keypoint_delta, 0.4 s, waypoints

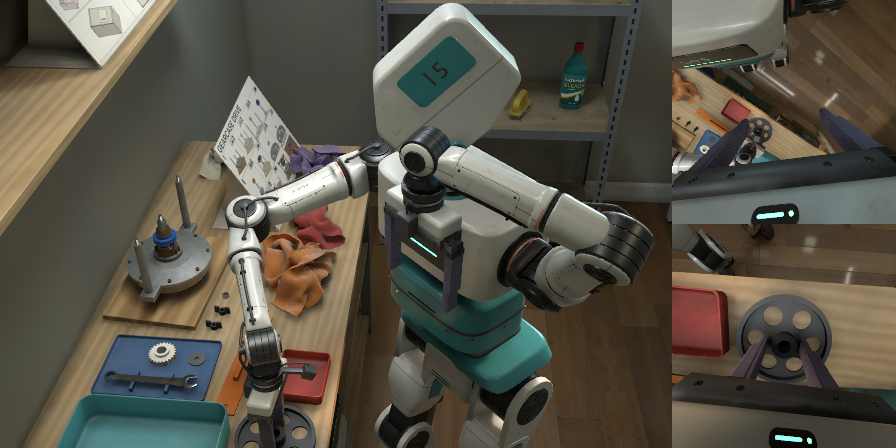R -181 1309 1011, 0 100 0, -21 0 -98, 58. L 107 883 990, 0 100 0, 60 0 -80, 128. Base. Camera 1330, -3 61 80, 100 4 0

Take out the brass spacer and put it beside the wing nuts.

R500489500500499500499499500 L500500500 B500500500
